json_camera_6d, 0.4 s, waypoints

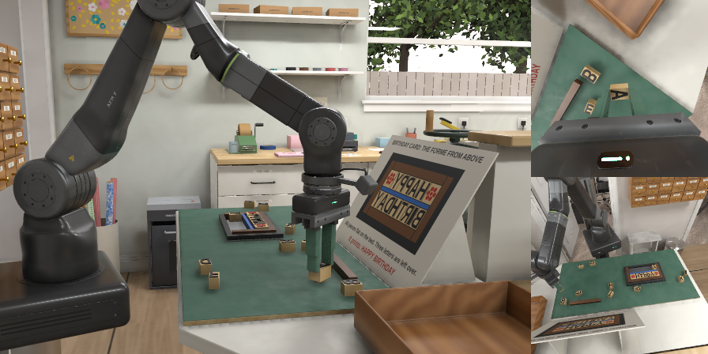R 94 144 848, 0 99 16, -64 12 -76, 33. Camera 355, 0 -99 -16
{"arm": {"position": [0.094, 0.144, 0.848], "rotation": [0.772, 0.104, -0.627, -0.635, 0.122, -0.763], "gripper": 0.033}}

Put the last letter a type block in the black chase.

{"arm": {"position": [0.068, 0.120, 0.928], "rotation": [0.956, 0.052, -0.290, -0.294, 0.151, -0.944], "gripper": 0.025}}
